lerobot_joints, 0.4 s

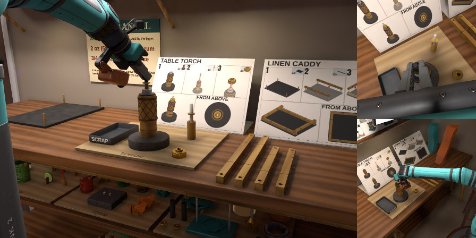R joints -7 -5 103 -34 50 -127, 733 -15 239, 59 -36 -72, -52 -86 0, 11. Camera -226 -294 364, 95 18 -26, 18 -98 -2
{"j1.pos": -6.9, "j2.pos": -5.1, "j3.pos": 103.2, "j4.pos": -33.9, "j5.pos": 50.1, "j6.pos": -127.2, "grip.pos": 10}

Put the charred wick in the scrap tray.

{"j1.pos": -7.0, "j2.pos": -5.0, "j3.pos": 95.3, "j4.pos": -30.9, "j5.pos": 56.8, "j6.pos": -132.3, "grip.pos": 0}
